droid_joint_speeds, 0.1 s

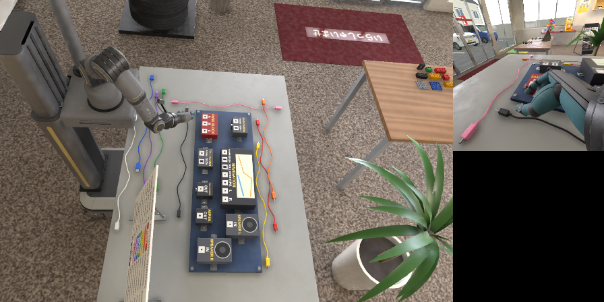R joints 57 39 21 134 -87 -46 70, 399 -13 79, 8 76 -65, 100 -8 3, 16, tips 13 20 105, 13 59 105, 5 36 63. Torso joints 579. Base. Camera 423 -875 1184, 11 51 -85, 99 -4 11

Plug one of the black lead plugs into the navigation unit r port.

[-0.01, 0.05, -0.01, -0.01, 0.03, 0.00, -0.06, 0.80, 0.000, 0.000, 0.000, 0.000, 0.000, 0.000, 0.000, 0.000, 0.000, 0.000, 0.000, 0.000, 0.00]
